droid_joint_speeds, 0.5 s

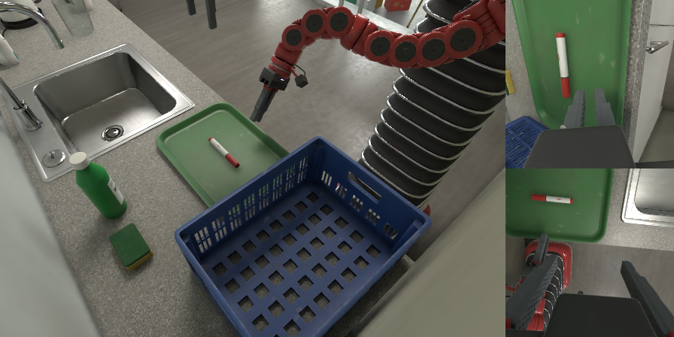R joints 74 38 -31 5 23 -39 -2, 603 -381 342, 0 0 -100, 0 -100 0, 80. L joints -84 12 21 16 -1 -31 -25, 553 -243 82, 61 2 -80, -79 -6 -61, 11. Torso joints 846. Camera 969 286 709, -37 -49 -79, -78 63 -3

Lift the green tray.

[0.00, 0.00, 0.00, 0.00, 0.00, 0.00, 0.00, 0.00, -0.03, -0.03, -0.03, 0.02, -0.05, 0.00, 0.05, 0.86, 0.000]
